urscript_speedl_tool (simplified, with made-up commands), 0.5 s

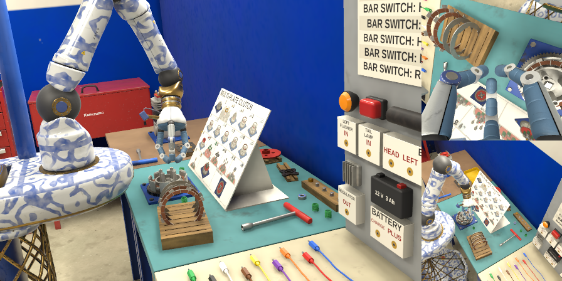R -147 418 1291, -3 84 -54, -8 54 84, 13, tips 0 -14 146, 12 7 147, -13 7 146. Base. Camera 1355, -2 28 96, 100 9 0

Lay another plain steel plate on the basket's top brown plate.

speedl(in_tool([-0.015, -0.188, 0.058, -0.89, -0.15, -0.15]), a=5)
rq_move(232)
set_thumb([0.000, 0.000, 0.000])
set_index([0.000, 0.000, 0.000])
set_middle([0.000, 0.000, 0.000])
set_base([0.000, 0.000, 0.000])
